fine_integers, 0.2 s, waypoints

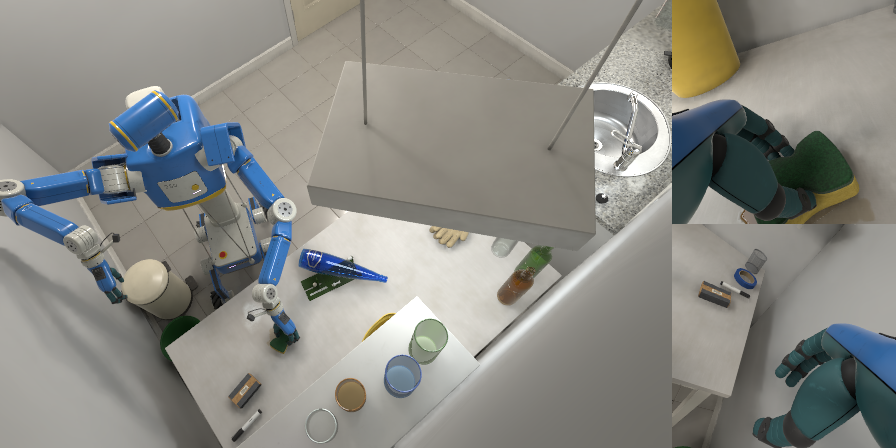R 510 -246 1104, 0 0 -100, 100 0 0, 48, tips 15 15 124, 21 78 126, 4 79 125. L 773 199 784, 25 -28 -93, -74 -67 1, 37, tips 17 -18 125, 21 -69 126, 4 -70 125. Base. Camera 1198 410 2451, -44 7 -89, 31 95 -8
50963,-24623,110423,22265,22160,17,4811,1497,1535,12442,2144,7835,12554,449,7857,12530,77270,19910,78352,26884,-11836,5187,3696,1738,-1780,12523,2142,-6923,12575,410,-7029,12541,0,0,0

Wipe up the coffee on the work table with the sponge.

50986,-24482,110477,22251,22148,-21,4860,1502,1462,12443,2208,7822,12535,452,7872,12535,74911,22416,77902,26969,-11802,5143,2163,1545,-2843,12384,2126,-6607,12548,408,-6815,12457,25,-7,0
